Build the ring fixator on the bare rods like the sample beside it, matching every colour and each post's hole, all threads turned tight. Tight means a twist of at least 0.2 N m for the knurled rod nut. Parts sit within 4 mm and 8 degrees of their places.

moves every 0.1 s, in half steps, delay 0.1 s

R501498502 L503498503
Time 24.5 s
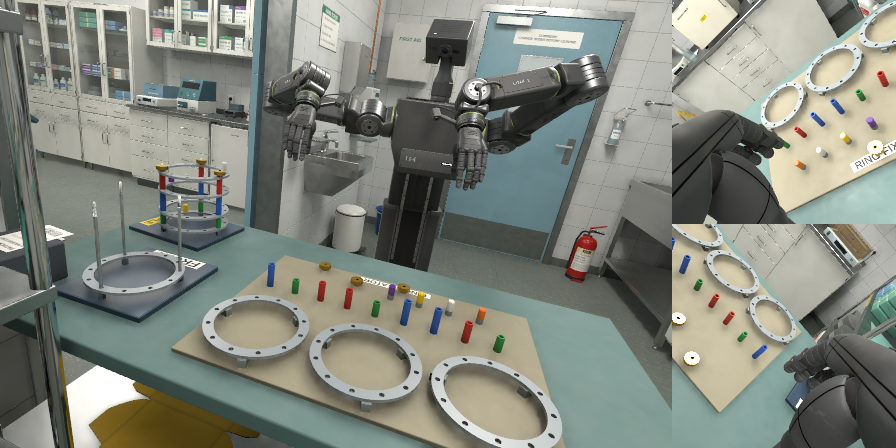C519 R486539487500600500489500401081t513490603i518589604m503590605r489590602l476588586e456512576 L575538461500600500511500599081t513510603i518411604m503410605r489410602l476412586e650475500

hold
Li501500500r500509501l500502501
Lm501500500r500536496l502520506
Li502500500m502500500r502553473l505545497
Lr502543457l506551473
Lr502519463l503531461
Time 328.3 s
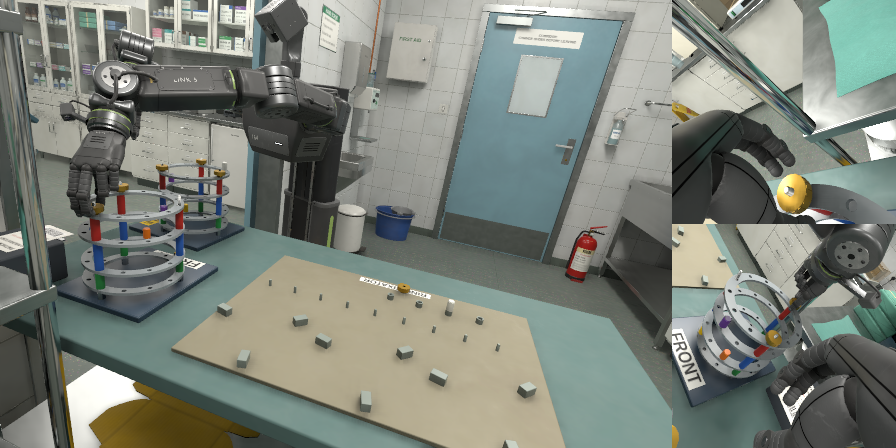C519 R392537467500600500519500402030t513518605i520561605m505561605r492534555l482533550e359509558 L411556397500600500480500598040t512488604i520435605m505434605r492466556l482468550e468506466

hold
hold
Lt500497500i500503500m500503500
L501498504t500491500i500508500m500508500
Lt500488500i500512500m500512500
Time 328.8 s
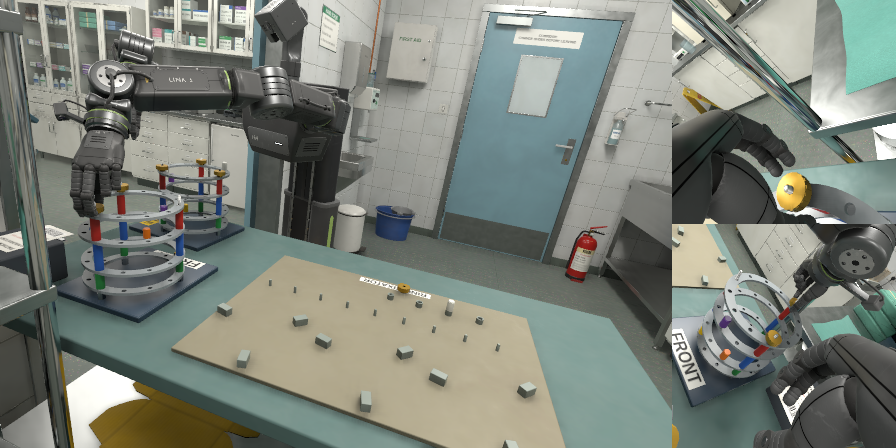C519 R392537467500600500519500402030t513518605i520561605m505561605r492534555l482533550e359509558 L411556397500600500474500597037t512486604i520436605m505436605r492466556l482468550e466506467

Lt500496500i500502500m500502500
Lt501486497i499507499m500506498r500500498l500499498
Lt503476491i498511496m500511495l501500498
Lt504469486i498515494m499515493r500500497l501500498
Li498514495l501500498
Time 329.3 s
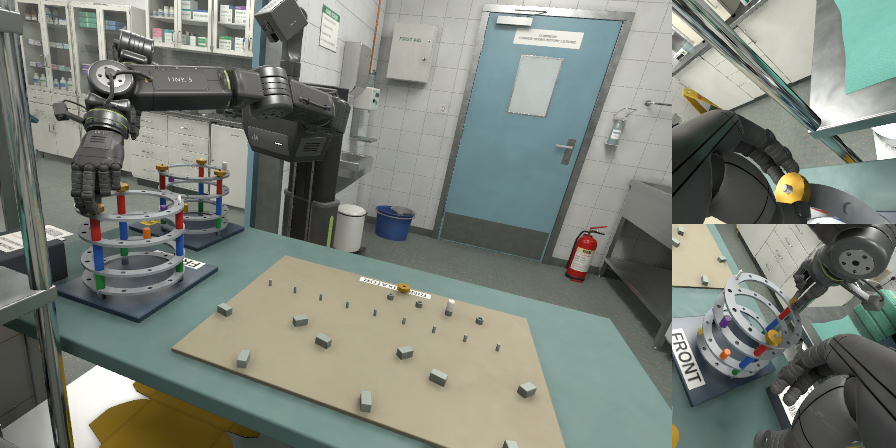C519 R392537468500600500519500402030t513518605i520561605m505561605r492534555l482533550e359509558 L411556397500600500475500597019t513476604i520445605m505444605r492466554l482467548e466506467

Lt504470486i498515495m500516493r500500498
Lm501516494r500500498l500500498
Lr500500498l500500498
Lt503470486r500500498
Lt503473489i498512496m498514495r500500498l500499498
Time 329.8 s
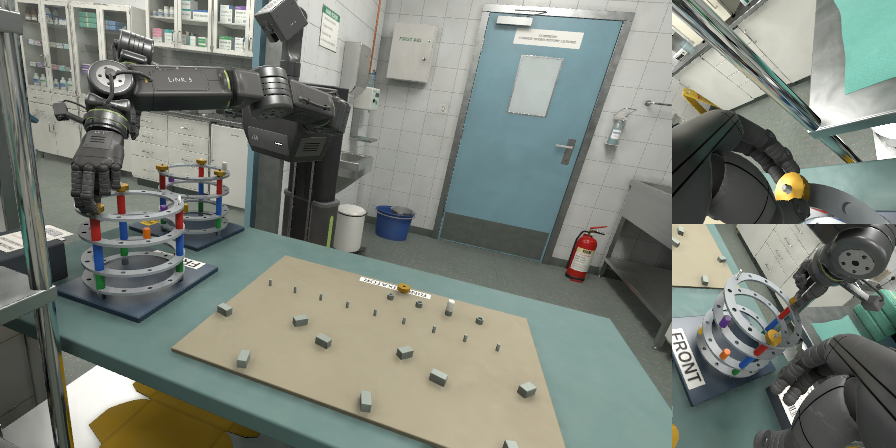C519 R392537468500600500519500402030t513518605i520561605m505561605r492534555l482533550e359509558 L411556397500600500475500597018t513476604i520446605m506444605r492467550l482467545e466506467

Lt502481493i499508497m498510496r500500498
Lr500499498
L503500503t501483494i499507498m500509496l500499499
L503502503500506500500t501482494
L503502503500538500500t502478492i498509497m500510496r499499499e537490484
L503502503500576500500t502475491i498511497m500512496l500499499
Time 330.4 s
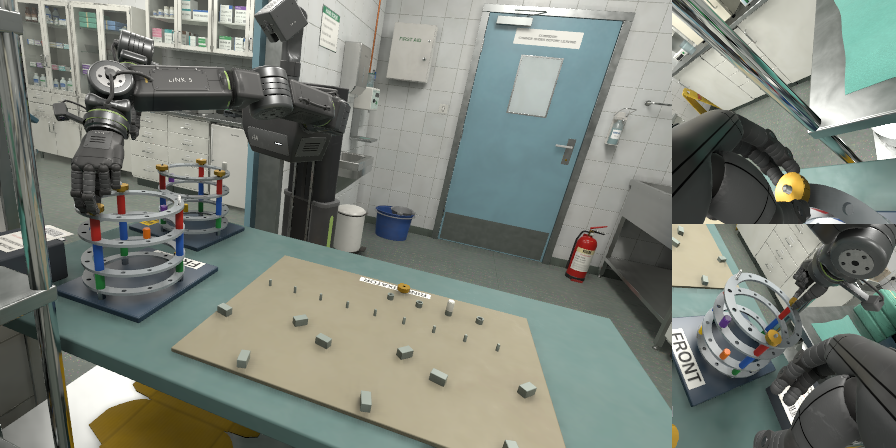C519 R392537468500600500519500402030t513518605i520561605m505561605r492534555l482533550e359509558 L411556397500600500477500597019t513476604i520446605m504444605r492466548l482465543e468506466

L503502503500604500500t503472488i498512496m500514494r500499499
L503502503502620500500t502470486i498514495m500515494r500499499
L503502503500624500500t500470486e576524474
L501502502500626502500
L502500500500626502500t498471487r500499500
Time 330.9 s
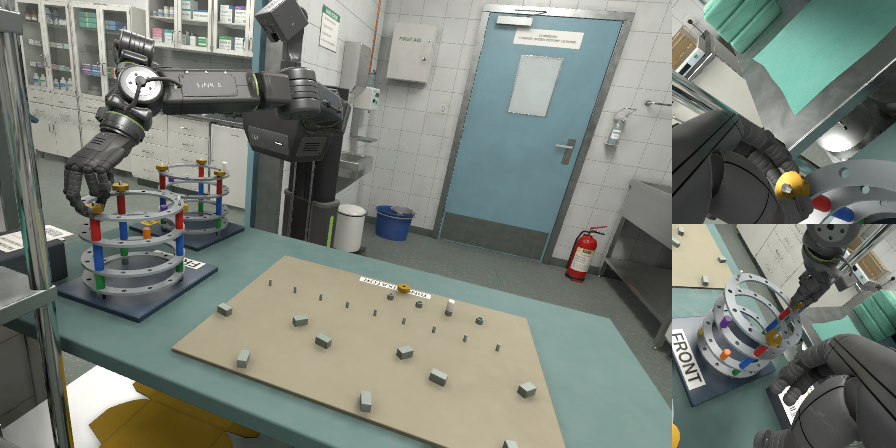C519 R392537468500600500519500402030t513518605i520561605m505561605r492534555l482533550e359509558 L411556398501600501539499592016t516475604i519446605m504446604r492464547l482465542e483505461

L502500500499620504500
L502502500499588504500t497473488i499514495m501513495
L501502502499552504500t495474488i499513495m501511495
Lt493475490i499512496m501509496
Lt492476490i499510496
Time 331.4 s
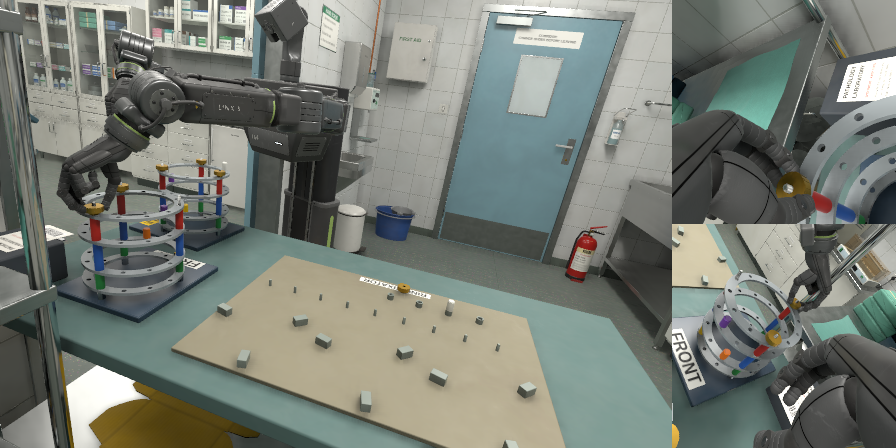C519 R392537468500600500519500402030t513518605i520561605m505561605r492534555l482533550e359509558 L411556397500600500589500545016t518475604i520446605m504447604r492464547l482465542e484513460

Lt492477491i499510497m500509497
Lt492478491i498509497
Li498509497
Lt496489497i499505499m501505498
Lt501500500i501500500m501500500
Lt500501500i501499500m500499500
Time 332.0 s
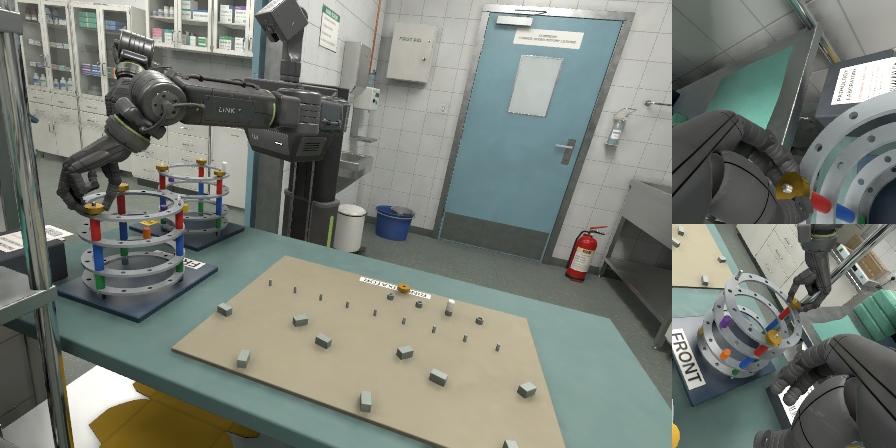C519 R392537468500600500519500402030t513518605i520561605m505561605r492534555l482533550e359509558 L411556398500600500591500542018t516476604i520446605m504446605r492464547l482465542e483513460

Lt500501500i500498500m500498500
Lt499501500i500498500m500498500
Lt499502500i500497500m500497500
Lt497506500i500495500m500495500r500501503l500501503
Lt496506500
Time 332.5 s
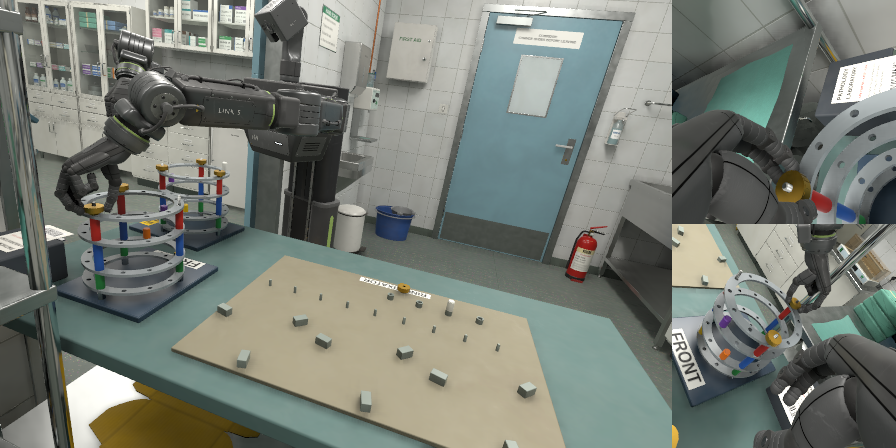C519 R392537467500600500519500402030t513518605i520561605m505561605r492534555l482533550e359509558 L411557397500600500591500542025t517480604i521442605m505442605r492464547l482465543e483514460

Lt497503500m500497500r500502506l501502505
Li499498500r500500503l500501502
L501496504r500500503l501502503
L501492504r500500502
L501492504498480500500
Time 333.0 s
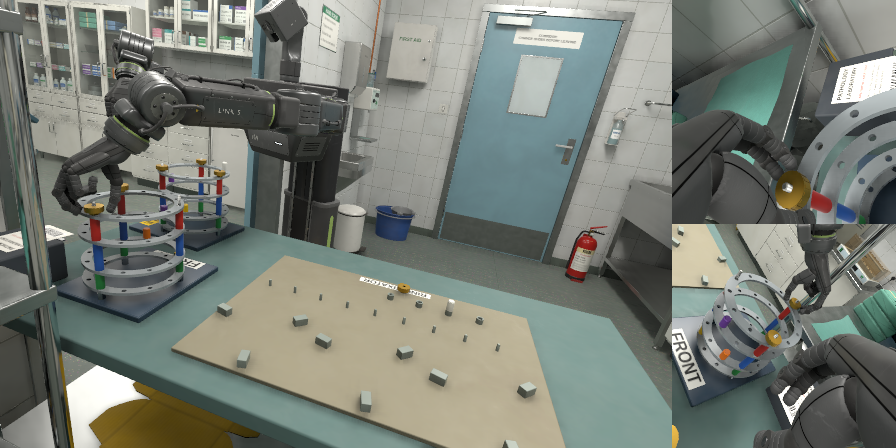C519 R392537467500600500519500402030t513518605i520561605m505561605r492534555l482533550e359509558 L411556397500600500591500542033t513484604i520438605m505438605r492465553l482467548e483513460

L501492504498446500500r500500501l500500501e519472496
L501496504500414500500r500500501e516458500
L501496504500396502500
L501498504500388502500l500499501
L501498504498386501500r500501501
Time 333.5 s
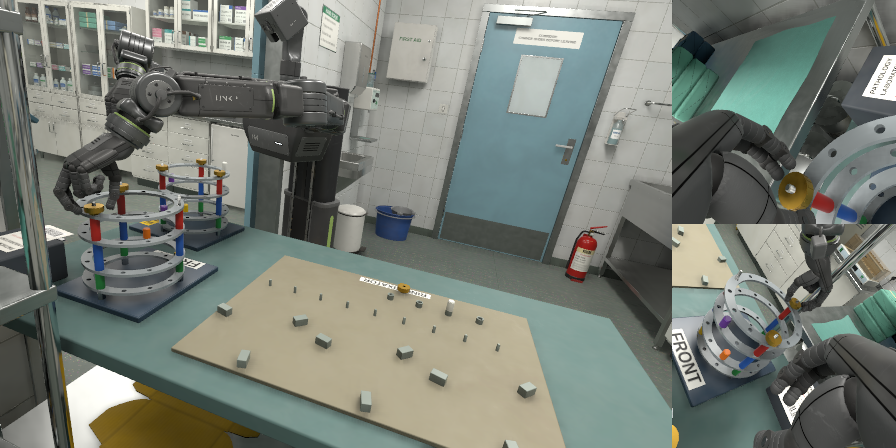C519 R392537467500600500519500402030t513518605i520561605m505561605r492534555l482533550e359509558 L411556397501600501569499572033t513484604i520438605m505438605r492466555l482468549e486508460

L501498502498384500500t499495500i500504500m500504500e422478525
L500496502498382500500i500509500
L500496502498402500500t500495500i500504500m500504500
L501494504498436501500t500496500i500504500m500504500
L501496506498468500500t501501500i500503500m500504500
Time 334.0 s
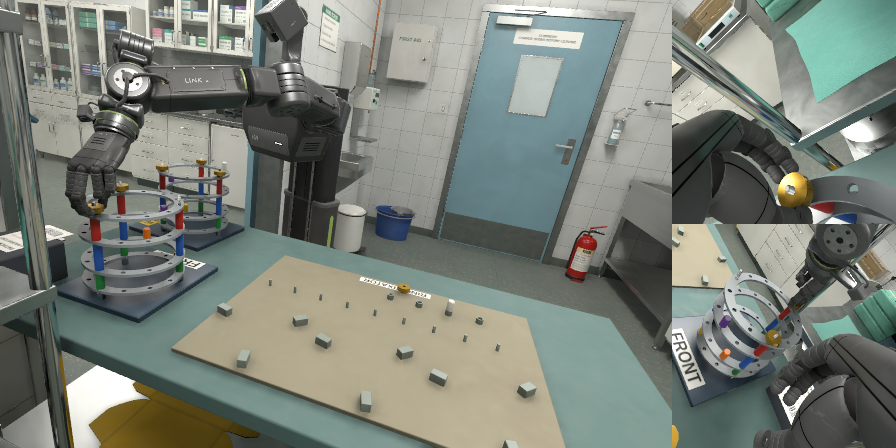C519 R392537467500600500519500402030t513518605i520561605m505561605r492534555l482533550e359509558 L411556397500600501499499600025t512480605i520444605m505442605r492466556l482467550e474504464

L503498505t501497499i500501500m501500500
L503502505t502486496i499504498m500504498r500500498l500500498
L503504505t502476492i499509497m500509496
L501504502500520500500t503472489i499513495m499511495r500500497l501500498
L501504502500556500500t504472489i498514495m499511495l501500498
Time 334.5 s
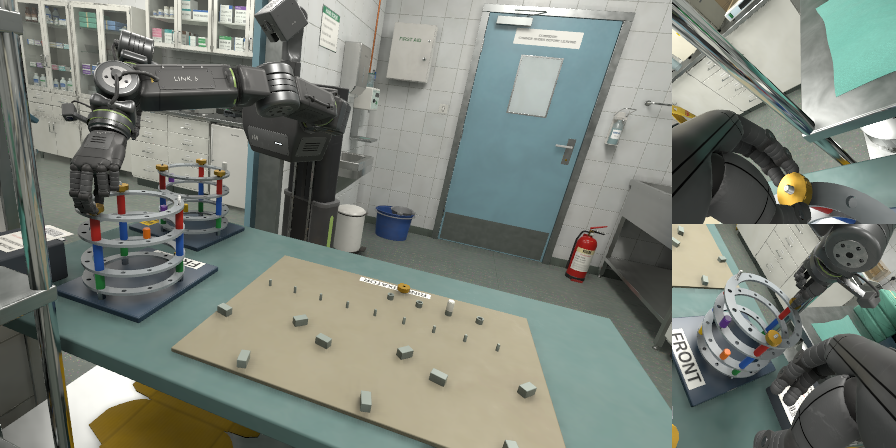C519 R392537468500600500519500402030t513518605i520561605m505561605r492534555l482533550e359509558 L411556397500600500485500599019t512477604i520446605m505446604r492466554l482467549e470504465

L501504502500590500500t504470488i498515495m500512495r500500498
L501502502500612500500r500500498l500500498e582508472
L501502502500600502500r500500498l500500498
L500502502500566502500t500471487i498516494r500500498
L497502503498534501500
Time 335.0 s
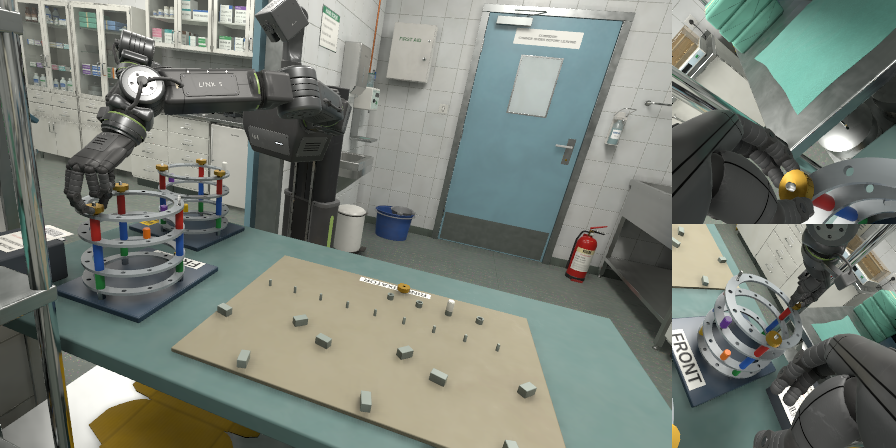C519 R392537467500600500519500402030t513518605i520561605m505561605r492534555l482533550e359509558 L412556397500600500542500591018t517476604i520445605m505447604r492467551l482467546e484505461

L497502503t497471487m499510496r500499498l500499498
hold
hold
Lt496472488r499499499l500499499
L500502502502504500500t495473489i497515495m501509496
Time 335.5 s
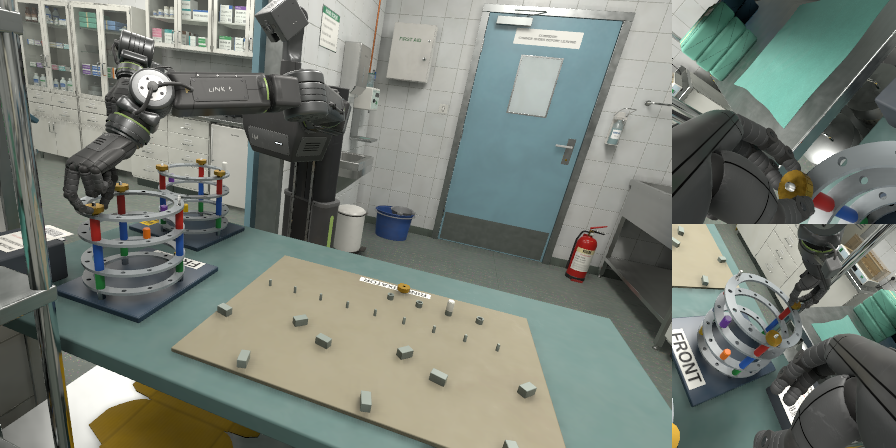C519 R392537468500600500519500402030t513518605i520561605m505561605r492534555l482533550e359509558 L411556397500600499550501587017t517476604i521446605m503447604r492466548l482466544e485505460

L500502502502518500500
L500502502502536500500t495474489i497514495r500499499
L500502502500550500500t494476490m501508496
L499502504500554500500t493476490i497513495r500499499
L499502504500542500500
